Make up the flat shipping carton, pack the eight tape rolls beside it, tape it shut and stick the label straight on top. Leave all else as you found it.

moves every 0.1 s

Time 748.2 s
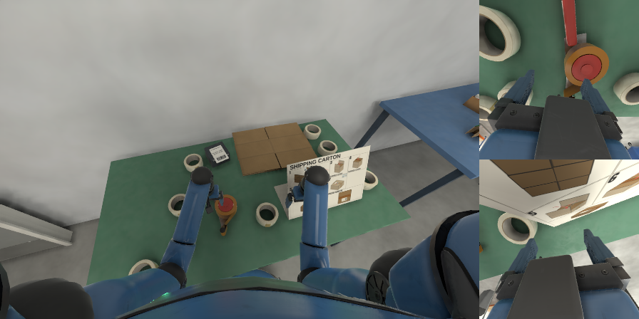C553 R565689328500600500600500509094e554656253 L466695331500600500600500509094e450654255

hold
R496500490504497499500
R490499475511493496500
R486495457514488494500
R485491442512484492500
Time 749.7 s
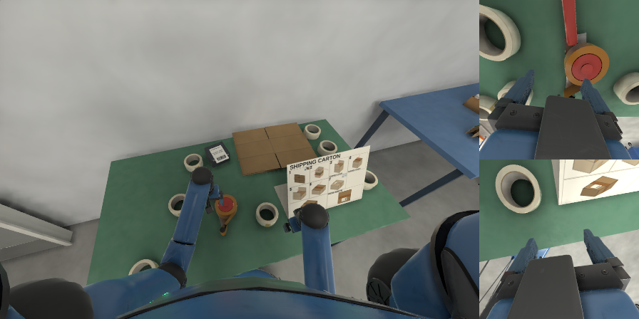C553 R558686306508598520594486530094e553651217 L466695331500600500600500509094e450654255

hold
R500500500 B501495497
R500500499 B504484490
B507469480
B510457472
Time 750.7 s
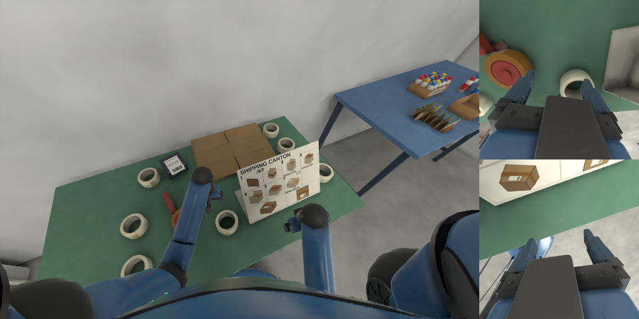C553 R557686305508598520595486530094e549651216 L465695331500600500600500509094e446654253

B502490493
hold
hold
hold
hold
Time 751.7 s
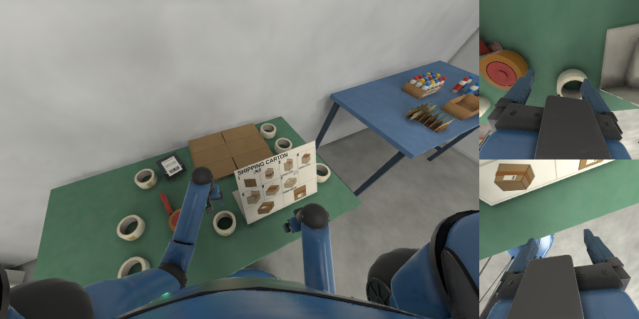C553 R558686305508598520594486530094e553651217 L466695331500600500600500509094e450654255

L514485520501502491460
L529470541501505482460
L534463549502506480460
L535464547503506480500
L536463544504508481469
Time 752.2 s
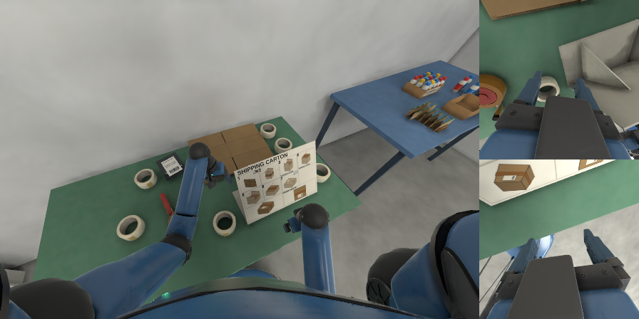C553 R558686305508598520594486530094e553651216 L481679353532595503595468498060e451648273

L538461540505510482500
L542461535507512483500
L547461530509514483500
L550463523511518484500
L552466516513521486500
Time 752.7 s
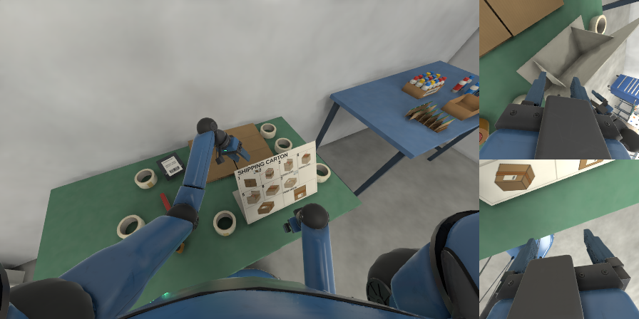C553 R558686305508598520594486530094e553651217 L506658370560580503576444466051e456636292

L554470508516525486500
L553474502518527486500
L544484499518525487500
L533494498517521489500
L519499498511513493500
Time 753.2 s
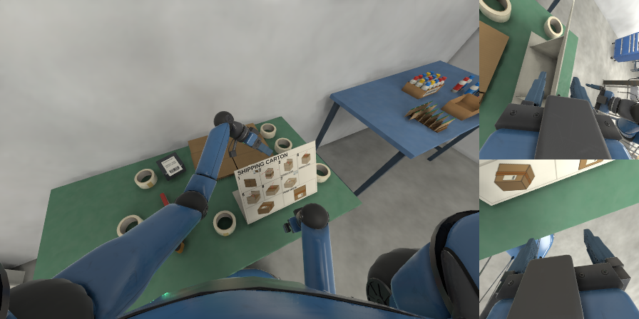C553 R558686305508598520594486530094e553651217 L529649371576565495539450423051e463629299

hold
hold
hold
L512510499
L524520498
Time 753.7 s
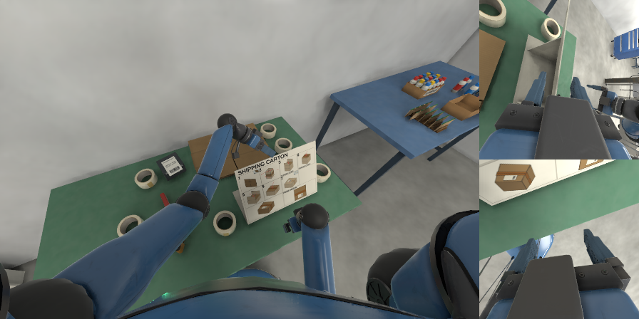C553 R558686305509598520594486530094e553651217 L534652371576564495537450422051e465628299

L528523497
L527521498
L520516499
L512510499
L504504499
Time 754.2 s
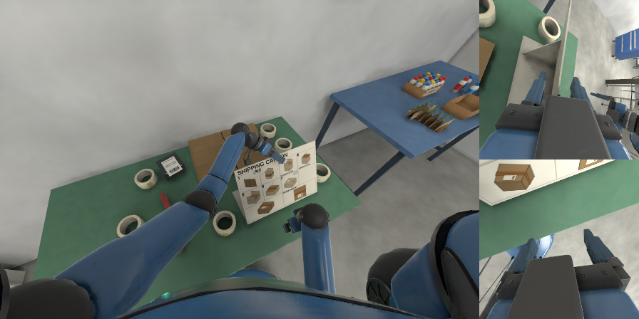C553 R558686305508598520594486530094e553651217 L544661370576565495537450422051e470626299

L501501499
hold
L500500500500500500460
L500499500500500500460
L500499500500500500460
hold
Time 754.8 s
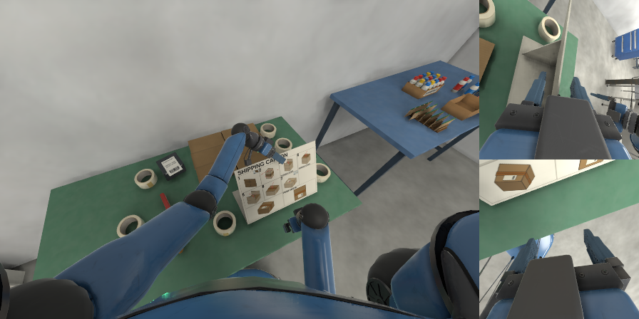C553 R558686305508598520594486530094e553651217 L544661370576565495537450422051e470626299

L500500500500500500460
L500500500500500500470
hold
hold
hold
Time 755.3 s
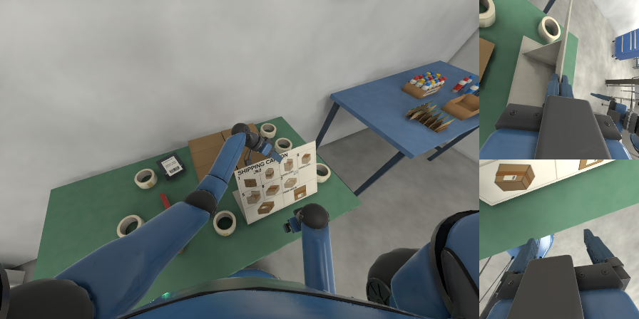C553 R558686305508598520594486530094e553651217 L544661370576565495537450422007e470626299

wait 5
L501499499
hold
hold
L500499500
hold
L500496500
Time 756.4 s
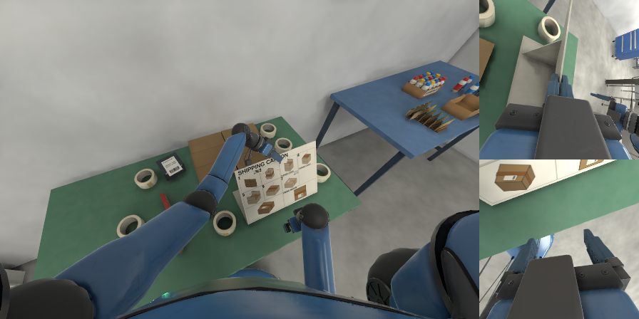C553 R558686305508598520594486530094e553651217 L545661370576565495537450422007e471626299

L500482500
L498466500500499498500
L491455499498496493500
L480450498496492489500
L464454497497490490500
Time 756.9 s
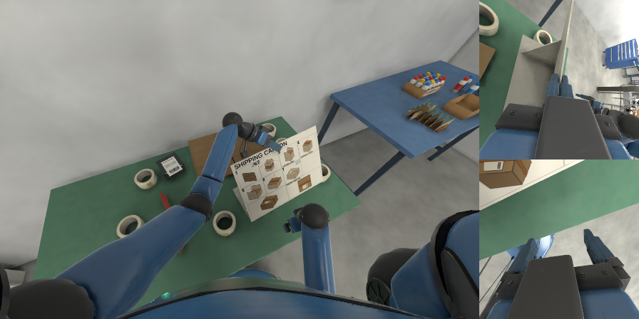C553 R558686305508598520594486530094e553651217 L540643370581558499538445425007e467629297

L452463496498489492500
L444472494499489494500
L440479492500489496500
L439484491501489498500
L438488490501489499500
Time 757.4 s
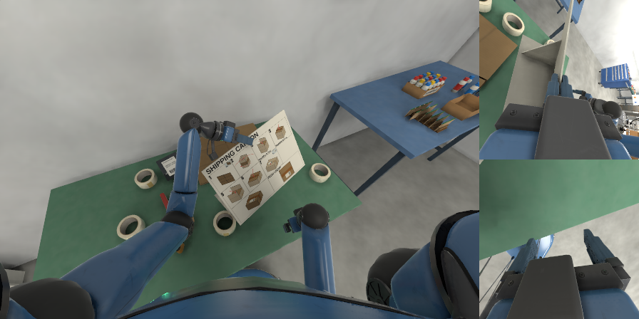C553 R558686305508598520594486530094e553651217 L507627365584551519550442436007e452639288

L437491490502489500500
L436492490502489500500
L436494489501488500500
L436496489501488500500
L436497489501488500500
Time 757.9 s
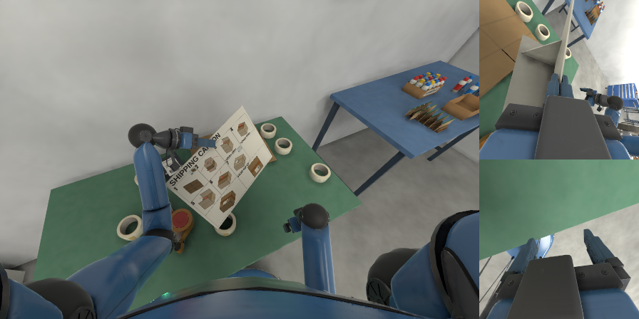C553 R558686305508598520594486530094e553651217 L471624359577551538564445446007e439646278

L436497488501488501500
L435498487500487501500
L435500486499487501500
L433500484498487502500
L433501483498487502500
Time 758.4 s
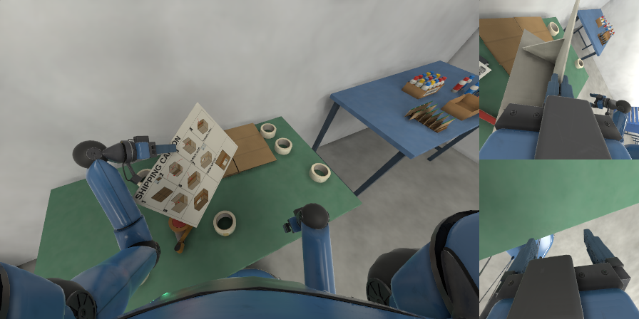C553 R558686305508598520594486530094e553651217 L436623352565551557575447461007e428648269

L433502482498488501500
L434502483498488501500
L434502483498488501500
L434503483498488500500
L434503483498488500500
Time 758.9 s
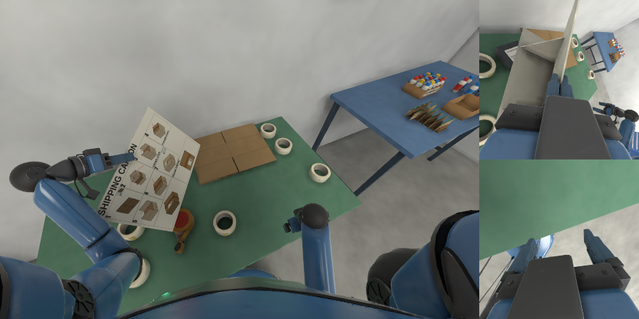C553 R558686305508598520594486530094e553651217 L404625344552551569582447478007e418647263

L435503483499488500500
L435504483499488500500
L436504482499489499500
L436505481499489499500
L436505480498490499500
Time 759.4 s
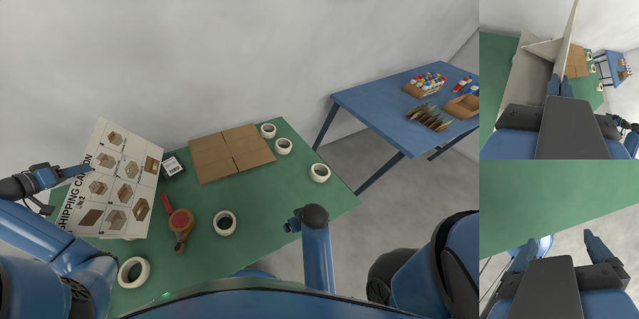C553 R558686305508598520594486530094e553651217 L366627332535553577584446498007e405643258

L437505480498491499500
L437506479498491499500
L437508478497491499500
L438509477496491499500
L439511477496491500500
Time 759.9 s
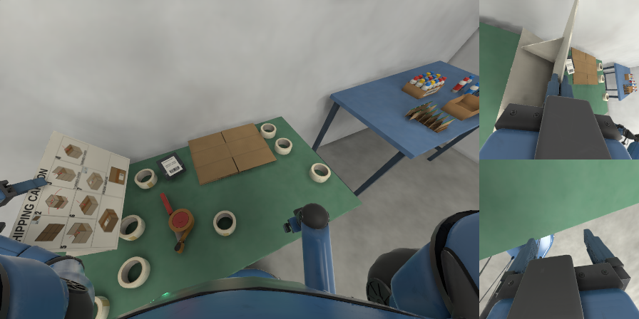C553 R558686305508598520594486530094e553651217 L335631321525557578583445513007e389633254

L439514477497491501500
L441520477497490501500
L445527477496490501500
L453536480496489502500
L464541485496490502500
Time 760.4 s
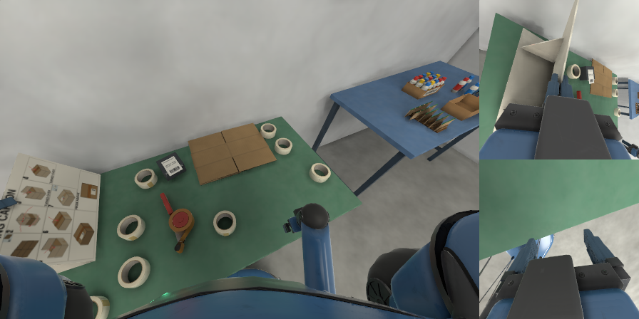C553 R558686305508598520594486530094e553651217 L305645309510563577580449531007e376622249

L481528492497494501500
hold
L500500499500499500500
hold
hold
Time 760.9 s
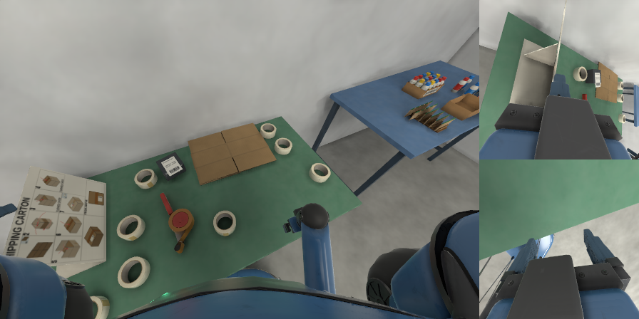C553 R558686305508598520594486530094e553651217 L300652307505564576579450537000e375621249

R476493517504486500460 L498488486500500500540
R452486534508471499460 L500477477500499499540
R445484540509468498460 L519481499498496493540
R445484540510469498460 L540491530495492487540
R445484540511470497463 L550497546494490485540
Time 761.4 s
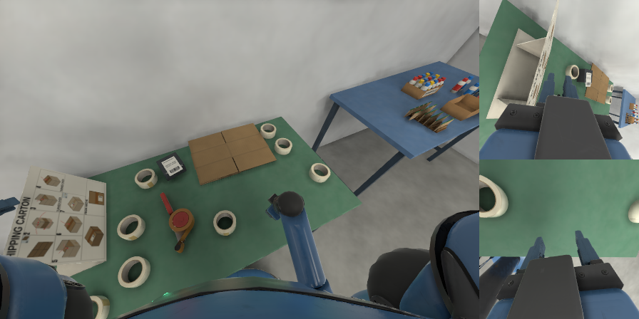C553 R533679324498593537568475569056e558655231 L311644310507567574568443546028e380626250

R445484541512471497500 L553500549494488483529
R444483540512472496500 L553502547494487482500
R444482538513474495500 L552503544494486482500
R444481537514475494500 L551503543493485482500
R444481537515476494500 L552504544493485482500
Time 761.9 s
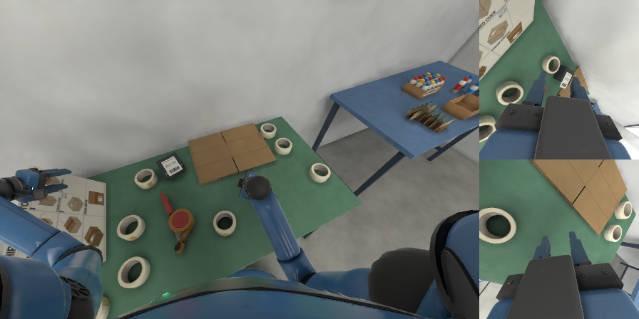C553 R502669344484583553525451584040e551656250 L339645336511573568531433567050e395636262

R444482538515477494500 L552504544494485482500
R445482539515478493500 L552504544494484482500
R445481538516479493500 L552504543493483483500
R444481537517480493500 L552504543493483483500
R444480537517481492500 L553504542493483483500
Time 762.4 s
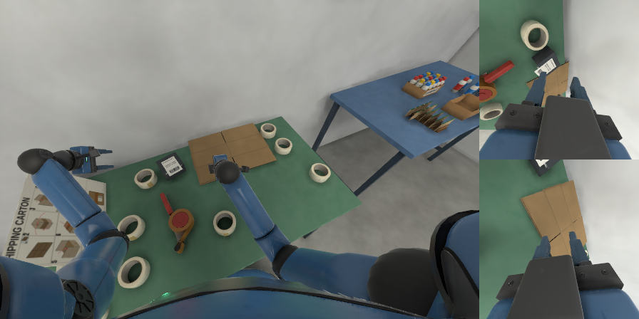C553 R470659365470568567485428567040e536652267 L368648360516577562485440578050e408639272

R448481534516483492500 L553505542493482484500
R469488521510489495500 L552504543493482484500
R490496507504496499500 L553504543493482484500
L554503542493481485500
L554503541494480486500
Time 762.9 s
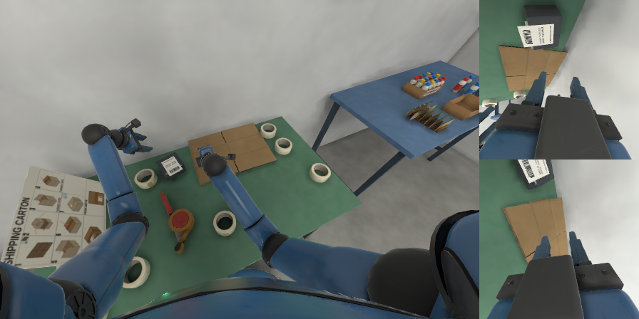C553 R459655372465562571473421555040e529648274 L397651385518580557443461572050e419637285

L553503541494480485500
L552504541494480485500
L552504542494479486500
L552504542494479486500
L553503541494479486500
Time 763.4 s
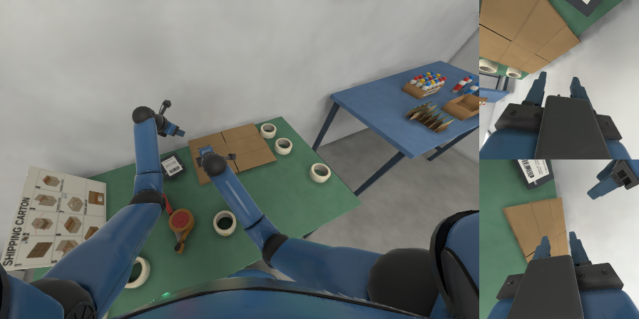C553 R459655372465562571473421555040e529648274 L427654408519582554412489546050e431629300

L550502537495480487500
L530500523497487492500
R500499499 L509499507
hold
hold
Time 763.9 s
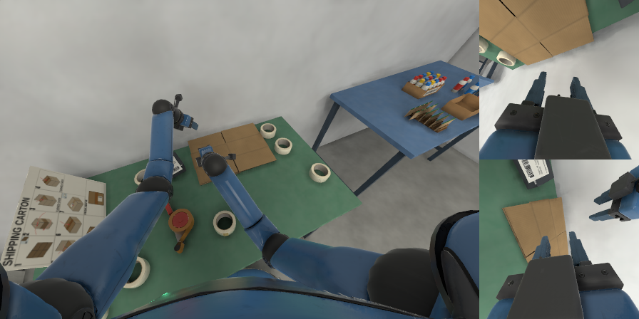C553 R459655372465561571473421555040e529648274 L438654417518582554405500532050e437621307

hold
hold
R502500501
R502500502
hold
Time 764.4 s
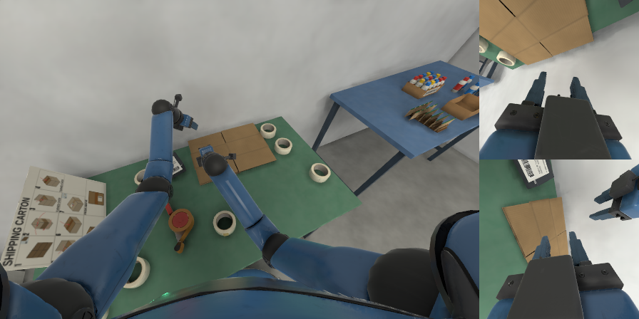C553 R459655372465562571473421555040e528648274 L437654417518582554405500532050e436621307

hold
hold
B502495499
B506485497
B511473494
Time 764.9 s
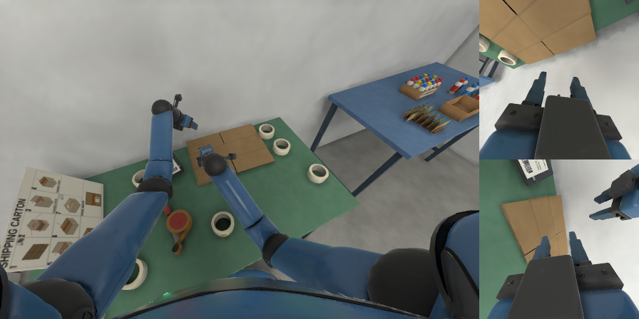C553 R460655373466561571472421555040e530648275 L438654417519582554405501532050e437622308

B515462491
B519453489
B521447488
B522444487
B521446488
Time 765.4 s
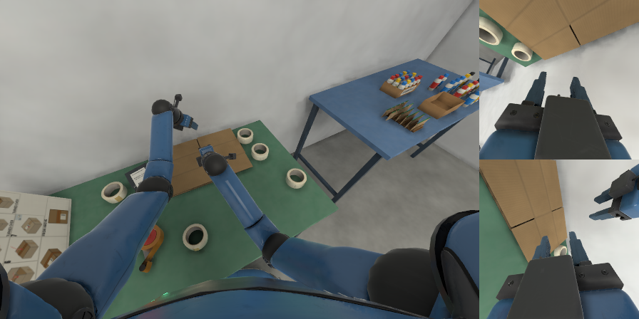C553 R459655372465562571473421555040e525648272 L437654417518582554405500532050e433621305

B520451489
B517458490
B513467492
B508479495
R497499498
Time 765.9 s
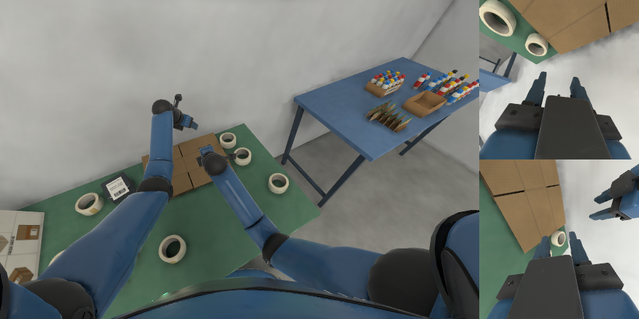C553 R459656372465562570473421555040e526648273 L437654416518582554405500532050e434621306

hold
hold
hold
hold
hold
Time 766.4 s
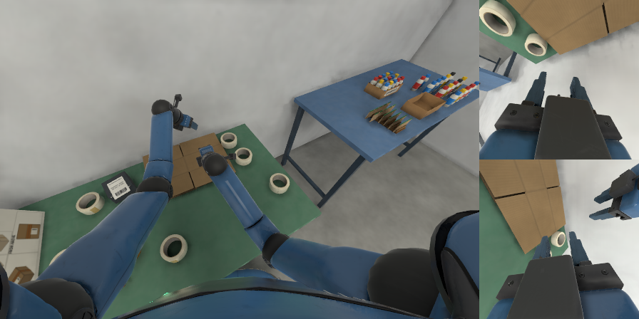C553 R460655373465561571473421555040e529648274 L437654417519582554405500532050e437621307

hold
hold
hold
hold
hold
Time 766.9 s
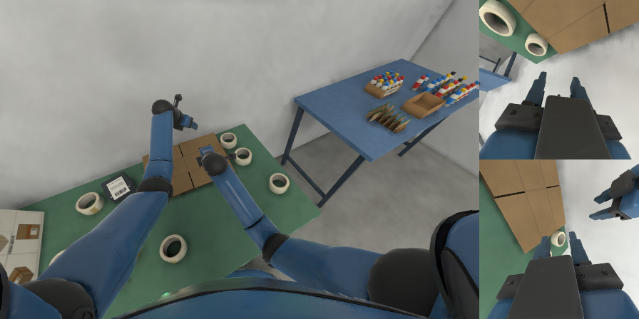C553 R460655373465561571473421555040e529648275 L438654417519582554405500532050e437621308

R501503500e500503500 L501503500e500503500
R501509500e500509500 L502509500e500509500
R501515500e500515500 L501515500e500515500
R500520500e500519500 L500520500e500519500
R499524500e501521499 L499524500e500521500
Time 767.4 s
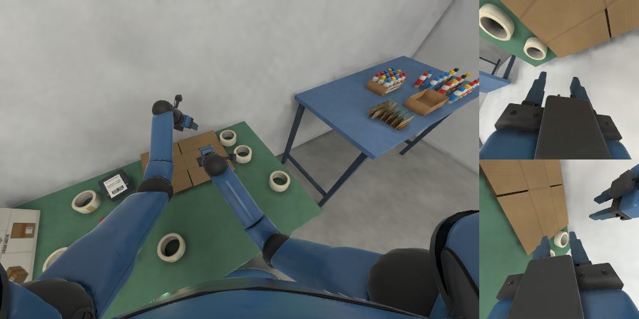C553 R460656373465561571473421555040e529647274 L437655417518582554405500532050e437620307

R500524500e501521499 L499524500e500521499
R500521500e500520500 L500520500e500520500
R501519499e500520500 L501518500e500520500
R500519499e500520500 L501519500e500520500
R500520500e500520500 L500520500e500520500
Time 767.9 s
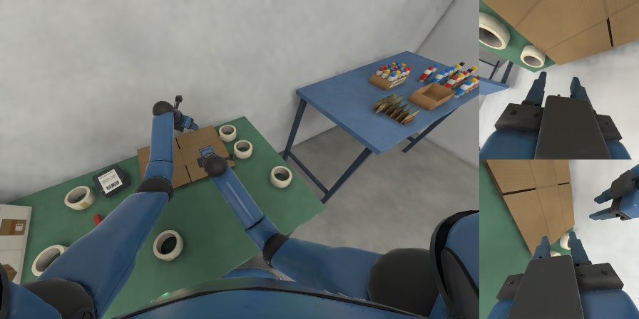C553 R459657373465561571473421555040e529647274 L437656417518582554405500532050e437621307

R500520500e500520500 L500520499e500520500
R500520500e500520500 L500519499e500520500
R500519500e500520500 L500519500e500520500
R500520499e500520500 L500520500e500520500
R500518499e500520500 L500519500e500520500
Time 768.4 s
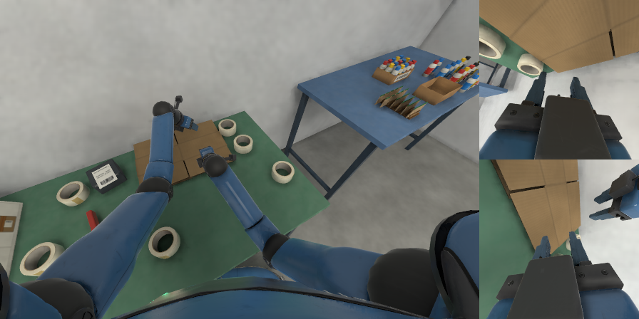C553 R460657372465562571473421555040e529647274 L437656417518582554405500532050e437621307

R500519500e500520500 L500519500e500520500
R500519500e500520500 L500519500e500520500
R500518500e500520500 L500518500e500520500
R500514500e499519502 L500513499e500519501
R500508500e499513501 L500507499e500513501
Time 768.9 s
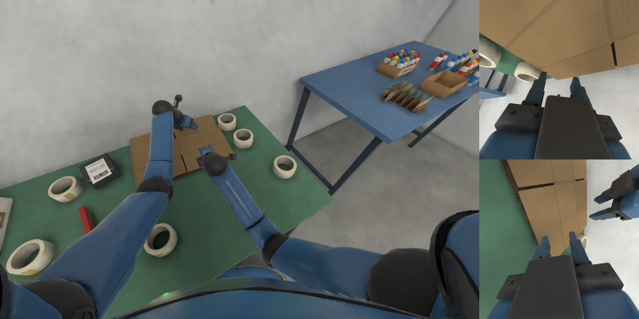C553 R460656373465562571473421555040e529648274 L437655417518582554405500532050e437622307

L500502500
hold
hold
hold
hold
R501512499 L501513500
